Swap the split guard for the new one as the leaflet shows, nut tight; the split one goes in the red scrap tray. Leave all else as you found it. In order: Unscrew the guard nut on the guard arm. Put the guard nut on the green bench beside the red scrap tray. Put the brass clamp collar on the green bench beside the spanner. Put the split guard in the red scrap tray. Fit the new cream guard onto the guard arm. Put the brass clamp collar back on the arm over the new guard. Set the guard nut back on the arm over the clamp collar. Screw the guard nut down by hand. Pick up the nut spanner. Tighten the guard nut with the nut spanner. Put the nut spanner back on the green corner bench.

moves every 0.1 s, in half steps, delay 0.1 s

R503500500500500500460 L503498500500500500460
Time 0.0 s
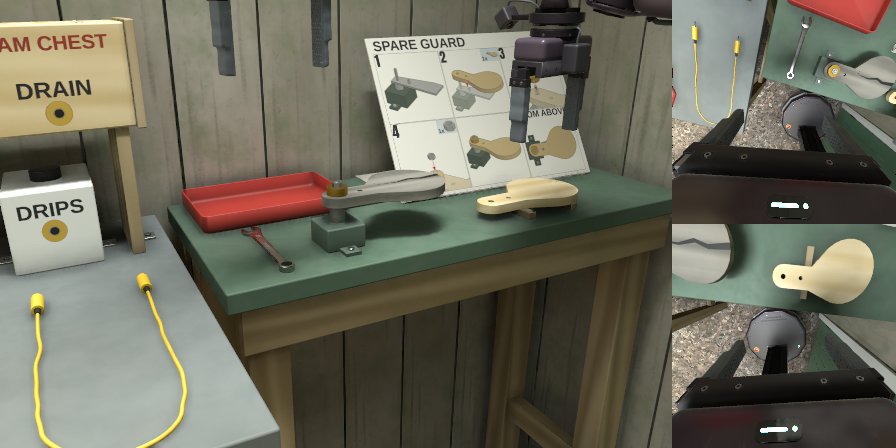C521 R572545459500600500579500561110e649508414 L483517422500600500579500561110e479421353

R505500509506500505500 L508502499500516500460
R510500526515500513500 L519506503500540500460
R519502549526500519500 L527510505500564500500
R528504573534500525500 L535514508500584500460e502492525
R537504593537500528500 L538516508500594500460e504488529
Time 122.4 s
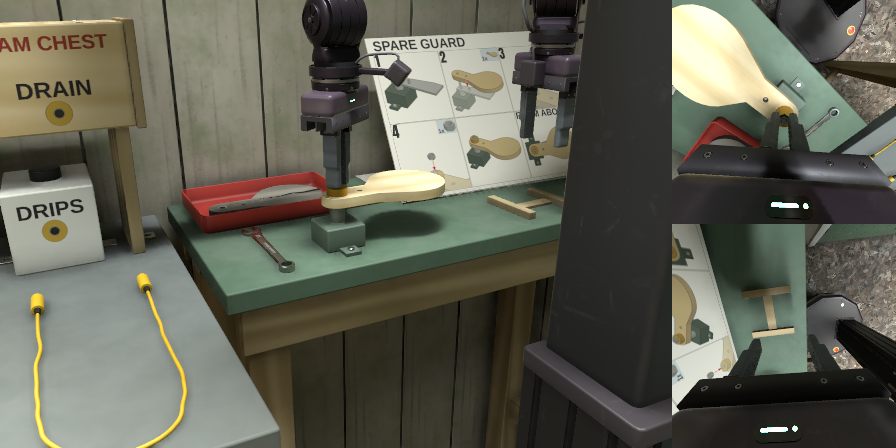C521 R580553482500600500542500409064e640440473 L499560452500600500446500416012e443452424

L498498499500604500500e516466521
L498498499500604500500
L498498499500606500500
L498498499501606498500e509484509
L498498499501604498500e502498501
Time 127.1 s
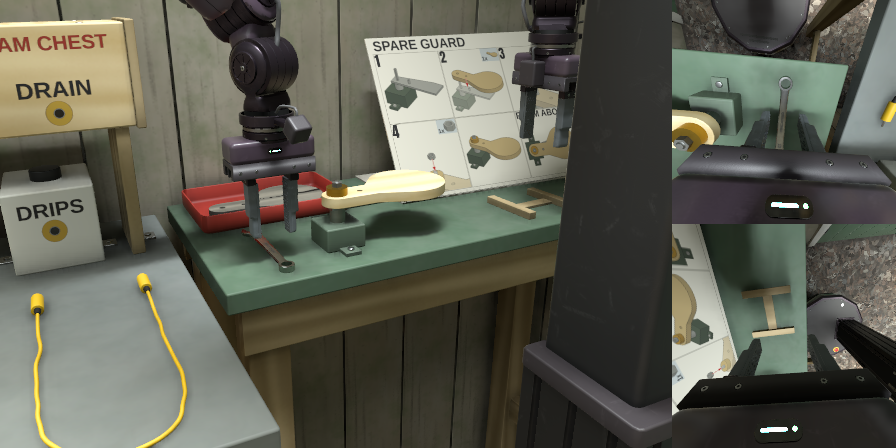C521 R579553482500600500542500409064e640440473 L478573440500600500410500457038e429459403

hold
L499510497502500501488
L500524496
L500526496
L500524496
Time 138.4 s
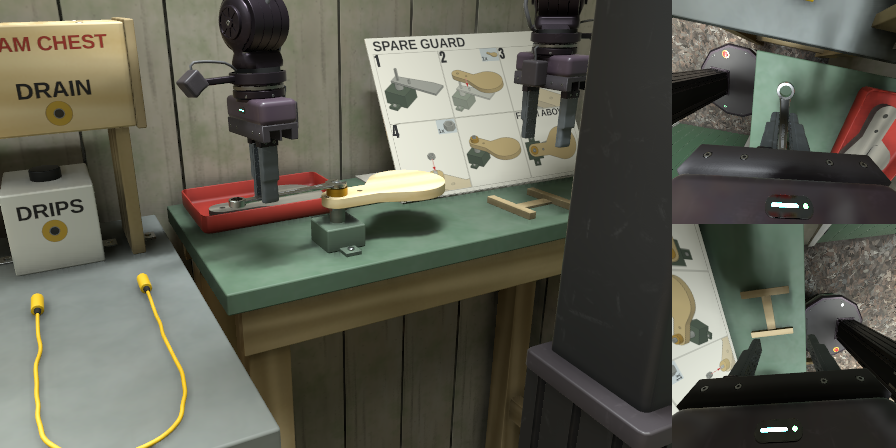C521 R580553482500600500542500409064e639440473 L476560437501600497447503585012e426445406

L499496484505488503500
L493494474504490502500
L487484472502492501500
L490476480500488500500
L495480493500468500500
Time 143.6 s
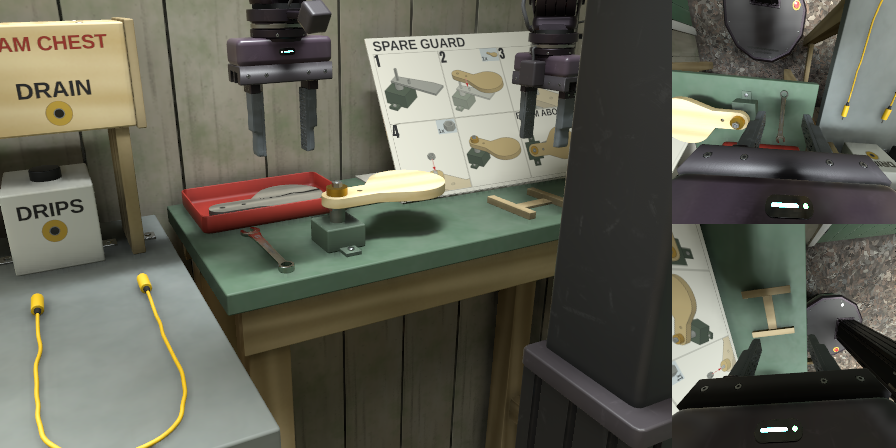C521 R579553482500600500542500409064e640440473 L484542428500600500410500457050e422447397

hold
hold
hold
hold
hold
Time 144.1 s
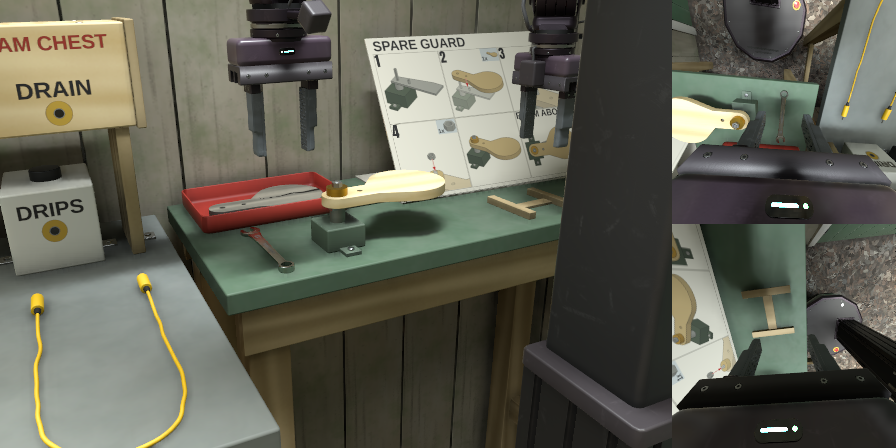C521 R579553482500600500542500409064e640440473 L484542428500600500410500457050e422447397

done
